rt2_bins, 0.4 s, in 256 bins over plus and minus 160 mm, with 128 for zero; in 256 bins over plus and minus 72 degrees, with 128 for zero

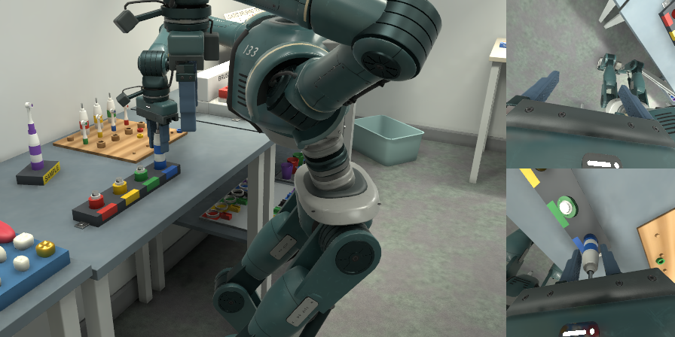R 336 -158 887, 0 1 -100, 67 -74 0, 36. L 233 345 1138, 0 0 -100, 0 -100 0, 110. Base. Camera 199 1117 1381, -7 -91 -40, -100 8 1

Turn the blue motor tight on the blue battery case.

0 128 128 129 128 128 219 172 128 128 128 128 128 128 0 128 128 128
